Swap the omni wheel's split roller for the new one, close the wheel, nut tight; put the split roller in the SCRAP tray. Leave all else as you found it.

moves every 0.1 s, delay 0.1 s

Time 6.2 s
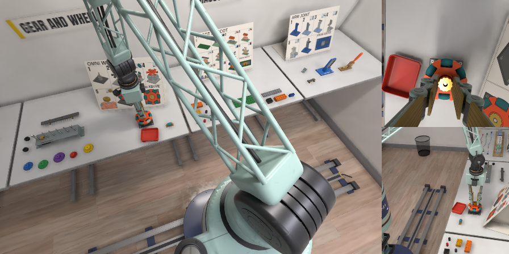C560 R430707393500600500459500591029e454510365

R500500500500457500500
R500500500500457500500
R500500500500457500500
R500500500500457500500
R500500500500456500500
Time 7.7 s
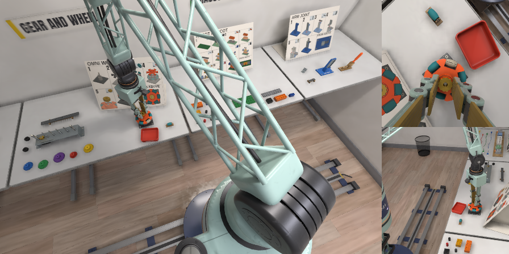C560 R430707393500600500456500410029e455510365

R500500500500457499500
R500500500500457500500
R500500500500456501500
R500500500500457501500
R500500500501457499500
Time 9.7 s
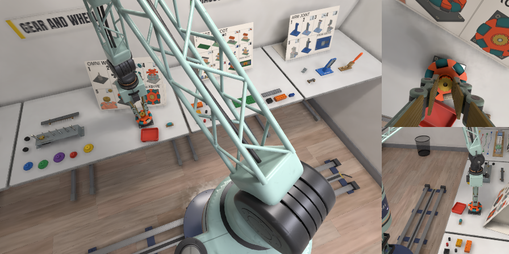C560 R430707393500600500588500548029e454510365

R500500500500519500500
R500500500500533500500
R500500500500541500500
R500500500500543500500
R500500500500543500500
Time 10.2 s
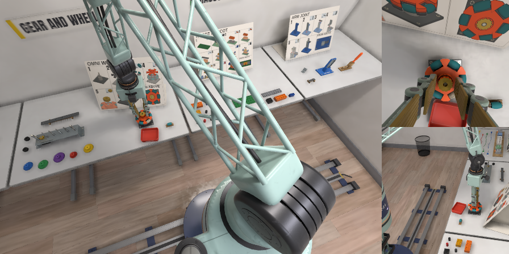C560 R430707393500600500600500502040e455510365

R500500500500543500500
R500500500500543500500
R500500500500543500500
R500500500500542500500
R500500500500542500500
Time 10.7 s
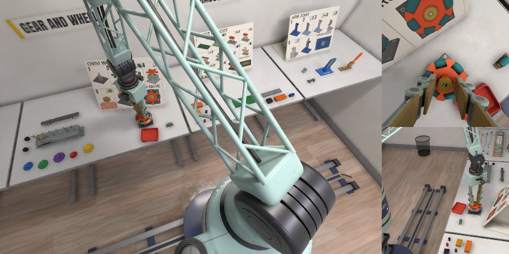C560 R430707393500600500572500431040e455510365

R500500500500542500500
R500500500500543500500
R500500500500542500500
R500500500500542500500
R500500500500542500500
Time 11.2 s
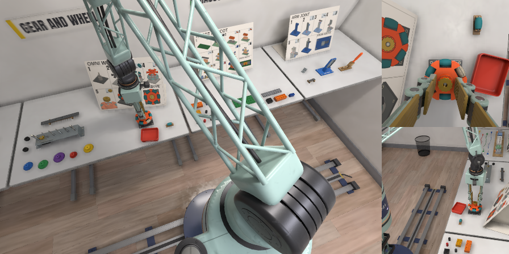C560 R430707393500600500505500400040e455510365

R500500500500543500500
R500500500500543500500
R500500500500542500500
R500500500500542500500
R500500500500543500500
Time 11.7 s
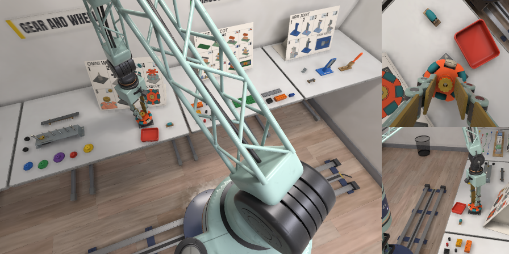C560 R430707393500600500434500425040e454510365

R500500500500543500500
R500500500500542500500
R500500500500542500500
R500500500500543501500
R500500500500543501500
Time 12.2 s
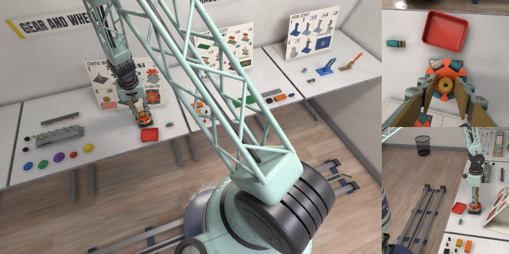C560 R430707393500600500401500484040e454510365

R500500500500542500500
R500500500499542500500
R500500500499543500500
R500500500500543500500
R499500500500542500500
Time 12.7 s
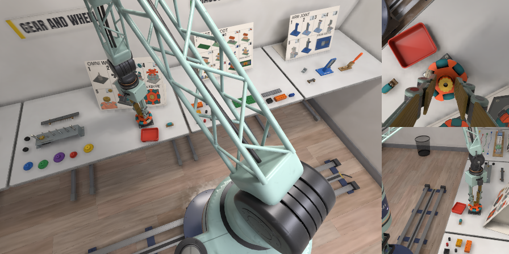C560 R430707393500600500423500564040e455510365

R500500500500542500500
R500500501500542500500
R500500500500542500500
R500500500500538500482
R500500500500524500500
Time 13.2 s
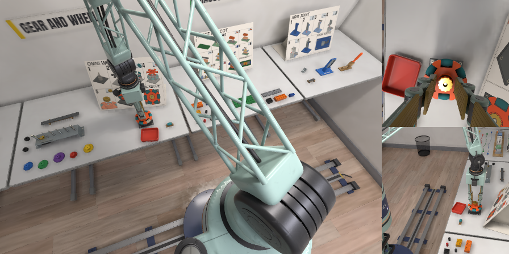C560 R430707393500600500488500599040e455510365

R500500500500504500500
R500500500500481500500
R500500500500465500500
R500500500500457500500
R500500500500456500500
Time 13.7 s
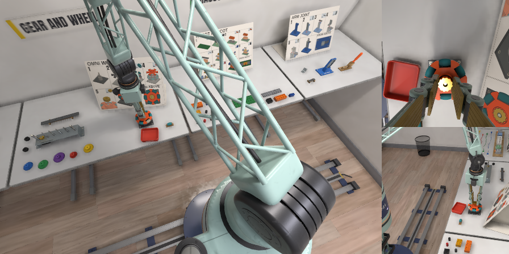C560 R430707393500600500469500595029e455510365

R500500500500457500504
R500500500500457500500
R500500500500457500500
R500500500500457500500
R500500500500457500500
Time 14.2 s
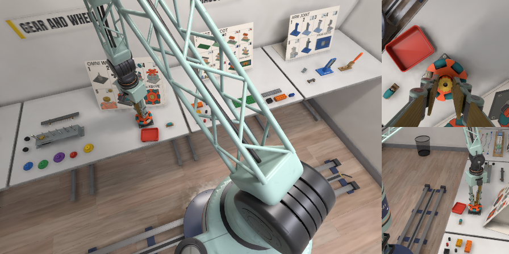C560 R430707393500600500415500553029e455510365

R500500500500457500500
R500500500500457500500
R500500500500457500500
R500500500500458501500
R500500500500457501500
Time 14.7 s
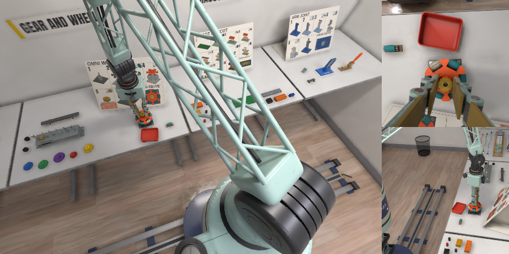C560 R430707393500600500404500471029e455510365

R500500500500457500500
R500500500500457499500
R500500500500457500500
R500500500501457501500
R500500500501457501500
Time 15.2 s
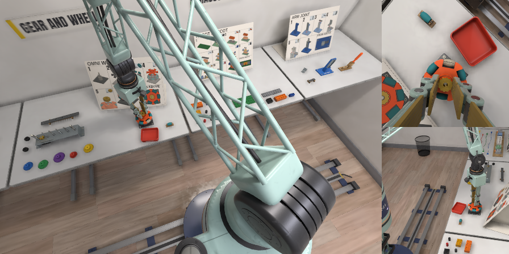C560 R430707393500600499446500416029e455510365

R500500500500458499500
R500500500500457498500
R500500500500457500500
R500500500500457502500
R500500500500458501500
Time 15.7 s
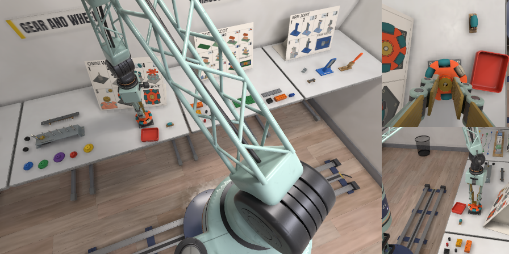C560 R430707393501600500520500402029e454510365

R501500500501458499500
R500500500501457499500
R500500500499457501500
R500500500499457501500
R500500500501458499500
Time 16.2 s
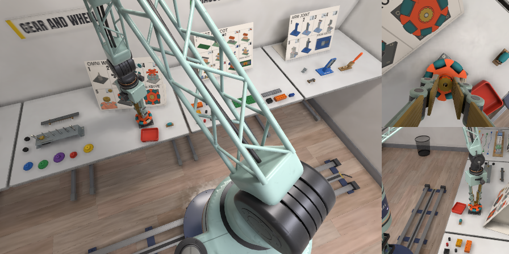C560 R429707393499600498587500450029e455510365

R501500500502457500500
R500500500499457501500
R500499500498458501500
R500500500501458500500
R501500500503465500500
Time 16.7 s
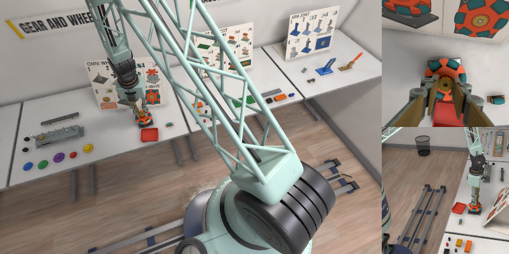C560 R429707393500600498599501517029e455510365

R500500500500481500500
hold
hold
hold
R500500500501501500511
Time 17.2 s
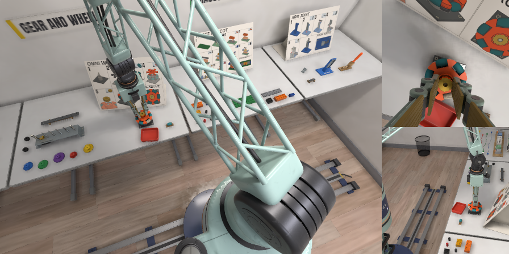C560 R430707393500600499588500548029e455510365

R500500500498504499500
R500500500498519499500
R500500500499534500500
R500500500500542500500
R500499500500543500500
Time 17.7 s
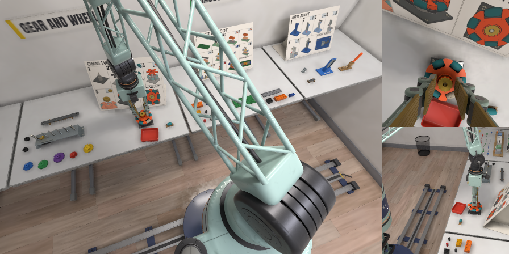C560 R430707393500600500597500524040e455510365

R500500500500543500500
R500500500500542500500
R500500500500542500500
R500500500500542500500
R500500500500543500500
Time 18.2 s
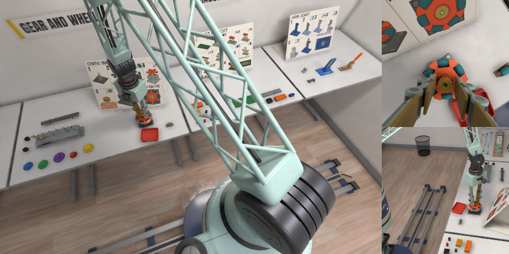C560 R430706393500600500582500443040e455510365

R500500500500543500500
R500500500500542500500
R500500500500542500500
R500500500499542500500
R500500500499543500500
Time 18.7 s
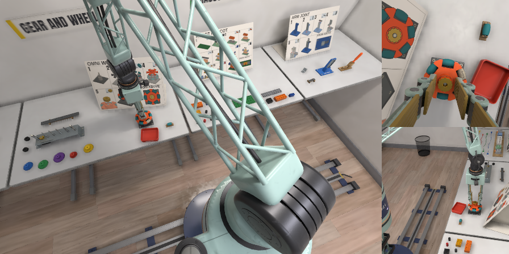C560 R430707393500600500520500402040e455510365

R500500500500543500500
R500500500500542500500
R500500500500542500500
R500500501500542500500
R499500500500542500500
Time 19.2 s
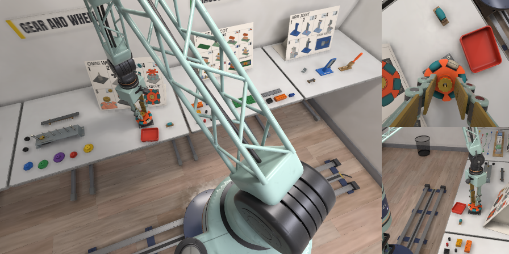C560 R430707393500600500453500412040e455510365

R500500500500543500500
R500500500500543500500
R500500500500542500500
R500500500500542500500
R500500500500543500500
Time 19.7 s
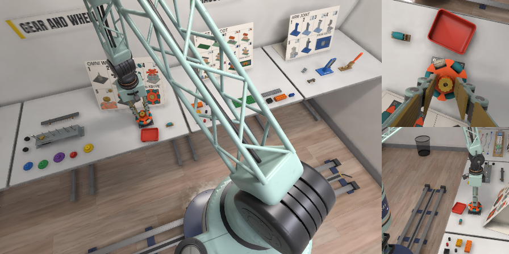C560 R430707393500600500405500469040e455510365

R500500500500543500500
R500500500500543500500
R500500500500542500500
R500500500500542500500
R500500500500542500500
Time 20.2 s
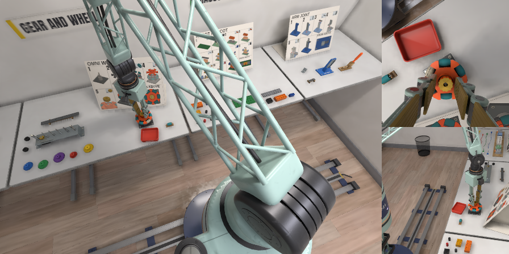C560 R430707393500600500414500551040e455510365

R500500500500542500500
R500500500500543500500
R500500500500543500500
R500500500500542501500
R500500500500538501482
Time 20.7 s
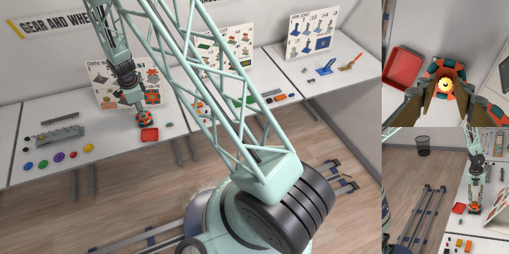C560 R430707393500600500474500596040e455510365

R500500500500523500500
R500500500500504500500
R500500500500481500500
R500500500500465500500
R500500500500458500500
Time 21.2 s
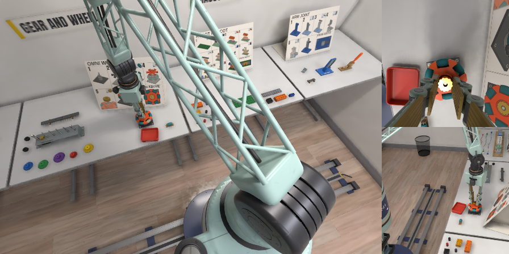C560 R430707393500600500491500600029e455510365

R500500500500456500500
R500500500500457500500
R500500500500457500504
R500500500500457500500
R500500500500457500500
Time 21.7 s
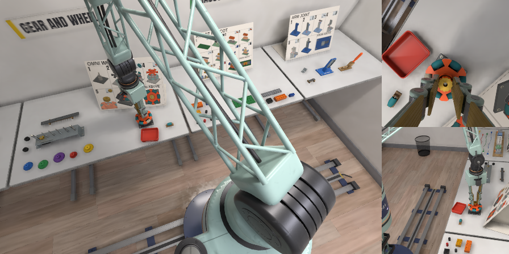C560 R430707393499600499419500559029e455510365

R500500500501457500500
R500500500500457500500
R500500499500457500500
R500500500500457500500
R500500499501457500500
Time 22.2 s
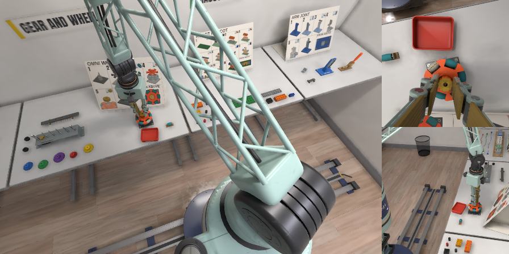C560 R430707393500600499400500494029e455510365

R500500500500458500500
R500500500500458500500
R500500500500457500500
R500500500501457500500
R500500500500457500500
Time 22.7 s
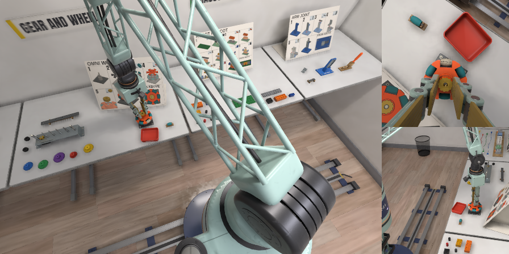C560 R430706393499600500439500421029e455510365

R500500500500457499500
R500500500500457500500
R500500500500457500500
R500500500500457501500
R500500500501457500500
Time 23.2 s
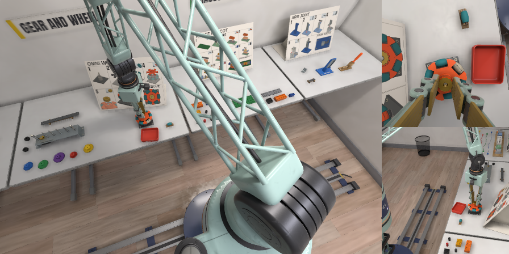C560 R430706393500600499504499400029e455510365

R500500500501457500500
R500500500500457500500
R500500500500457500500
R500500500500458501500
R500500500501458500500
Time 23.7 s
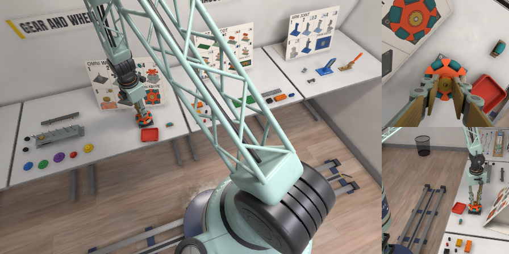C560 R429706393500600499573500432029e455510365

R500500500500457500500
R500500500499457500500
R500500500500457500500
R501500500502457500500
R500500500501457501500
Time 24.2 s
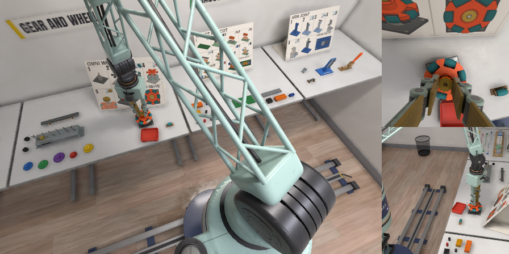C560 R430706393500600499600500501029e455510365

R500500500499465500500
R500500500499481499500
R500500500500494500500
hold
hold
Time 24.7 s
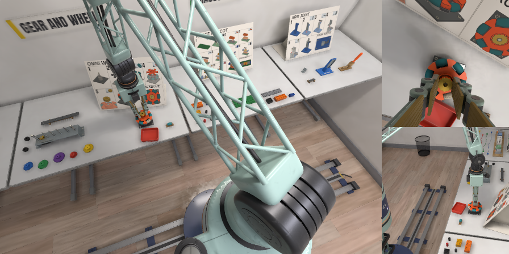C560 R430706393500600500588500548029e455510365

hold
R500500500500501500511
R500500500500505500500
R500500500500518500500
R500500500500533500500
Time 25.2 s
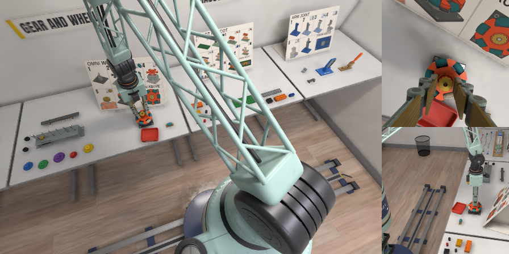C560 R430706393500600500590500543040e455510365

R500500500500542500500
R500500500500543500500
R500500500500542500500
R500500500500543500500
R500500501500543500500
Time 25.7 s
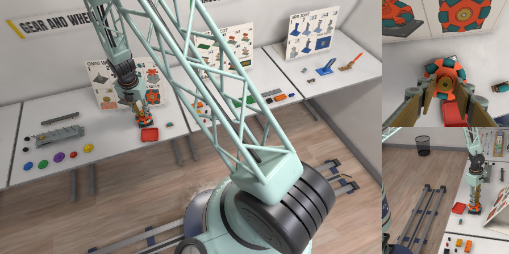C560 R430706393500600500598500479040e455510365

R500500500500542500500
R500500500500542500500
R500499500500542500500
R500500500500543500500
R500500500500543500500
